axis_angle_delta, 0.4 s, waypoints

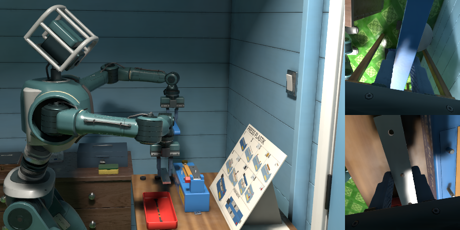R 434 -31 869, 0 0 -100, 100 0 0, 31. L 519 406 972, 0 -1 -100, 100 -1 0, 25. Base. Camera 230 -1763 1477, 13 97 -21, 99 -13 2

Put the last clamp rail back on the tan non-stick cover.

right position: 4.6 -2.4 6.9; gripper: 0.0
left position: 0.0 0.0 0.1; gripper: 0.0
base: 0.0 0.0 0.0
